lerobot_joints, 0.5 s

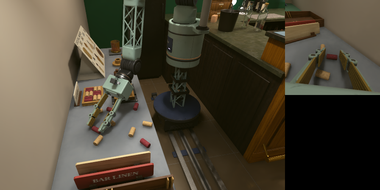R joints -47 67 103 1 -48 0, 733 750 42, 59 61 -53, 72 -69 0, 60. Torso joints 239. Base. Camera 640 1371 625, -16 -80 -58, -98 20 -1
{"j1.pos": -47.1, "j2.pos": 67.3, "j3.pos": 102.9, "j4.pos": 1.1, "j5.pos": -48.3, "j6.pos": -0.1, "grip.pos": 34, "t1.pos": 239.4, "forward.pos": 0.0, "left.pos": 0.0, "turn_left.pos": 0.0}

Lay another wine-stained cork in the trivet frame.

{"j1.pos": -47.0, "j2.pos": 66.8, "j3.pos": 103.3, "j4.pos": 0.5, "j5.pos": -48.2, "j6.pos": 0.0, "grip.pos": 22, "t1.pos": 239.4, "forward.pos": 0.0, "left.pos": -0.1, "turn_left.pos": 0.0}
